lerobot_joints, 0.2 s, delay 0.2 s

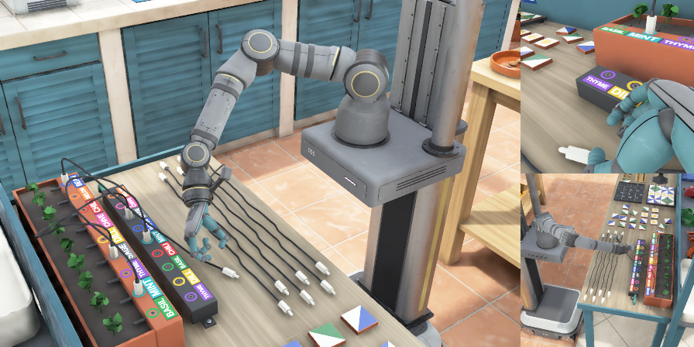R joints 43 76 57 88 -4 26 -22, 550 148 44, -30 65 -70, 93 35 -7, 17, tips 13 18 91, 14 58 92, 6 37 62. Torso joints 575. Base. Camera 954 982 841, -44 -72 -54, -85 52 0
{"j1.pos": 42.5, "j2.pos": 75.6, "j3.pos": 57.4, "j4.pos": 87.5, "j5.pos": -4.2, "j6.pos": 25.9, "j7.pos": -21.7, "grip.pos": 22, "thumb_x.pos": 13.4, "thumb_y.pos": 17.6, "thumb_z.pos": 90.8, "index_x.pos": 14.0, "index_y.pos": 58.5, "index_z.pos": 91.8, "middle_x.pos": 5.6, "middle_y.pos": 37.0, "middle_z.pos": 62.1, "t1.pos": 574.7, "forward.pos": 0.0, "left.pos": 0.0, "turn_left.pos": 0.0}

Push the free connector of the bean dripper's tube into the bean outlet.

{"j1.pos": 40.8, "j2.pos": 77.7, "j3.pos": 56.7, "j4.pos": 84.7, "j5.pos": -5.1, "j6.pos": 28.2, "j7.pos": -23.3, "grip.pos": 16, "thumb_x.pos": 13.6, "thumb_y.pos": 20.4, "thumb_z.pos": 90.9, "index_x.pos": 14.1, "index_y.pos": 57.9, "index_z.pos": 90.8, "middle_x.pos": 5.5, "middle_y.pos": 36.4, "middle_z.pos": 61.5, "t1.pos": 574.8, "forward.pos": 0.0, "left.pos": 0.0, "turn_left.pos": 0.0}
